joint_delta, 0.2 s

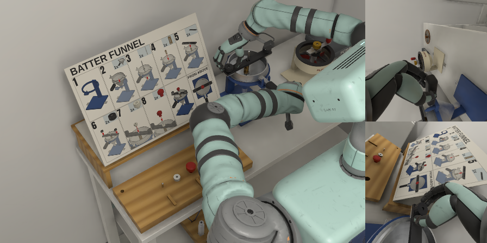R joints 73 51 -67 67 125 -64 -22, 598 -194 221, -1 -1 -100, 48 87 -1, 31, tips 13 18 104, 20 60 105, 6 61 106. L joints 91 -5 -93 70 41 -51 37, 444 -270 186, 71 0 -71, 0 100 0, 18, tips 12 -24 104, 18 -55 105, 3 -55 104. Torso joints 329. Base. Camera -239 542 1230, 55 -37 -75, -57 -82 -1

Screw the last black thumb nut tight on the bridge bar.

R517391568277666231232491t500504500i500495500m500494500 L500501500502500498501485t502476490i499517494m500509496 B500500500
